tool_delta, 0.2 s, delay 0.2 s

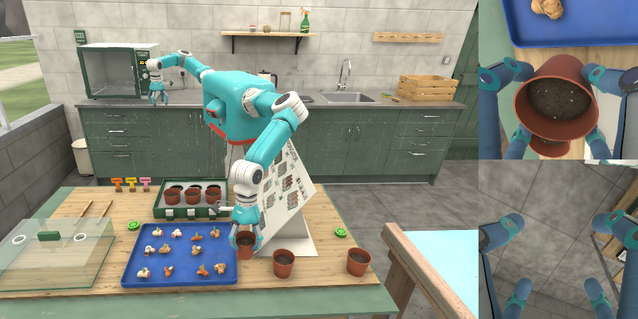R -477 446 1650, 0 100 1, -23 0 -97, 80, tips 0 -46 123, 46 0 123, 0 47 123, -47 0 123. L 29 581 626, 0 99 -15, -69 11 71, 59, tips 0 36 123, 37 0 123, 0 -37 123, -36 0 123. Base. Camera 692, 1 45 90, 100 -2 0

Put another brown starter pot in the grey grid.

R500500500500500500499t500500500i500500500m500500500r500500500 L490612465499500498485t500488497i483500496m500517496r517500496 B500500500
